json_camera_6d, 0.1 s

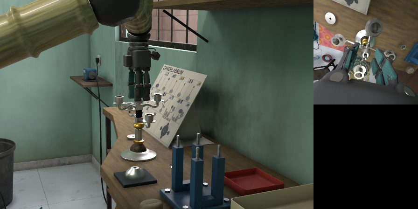R -59 -34 1287, -1 98 19, 40 18 -90, 45. Camera 1259, 1 -98 -20
{"arm": {"position": [-0.059, -0.034, 1.287], "rotation": [0.916, -0.071, 0.394, 0.400, 0.180, -0.898], "gripper": 0.045}}

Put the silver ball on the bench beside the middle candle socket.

{"arm": {"position": [-0.059, -0.022, 1.289], "rotation": [0.916, -0.072, 0.394, 0.401, 0.182, -0.898], "gripper": 0.045}}
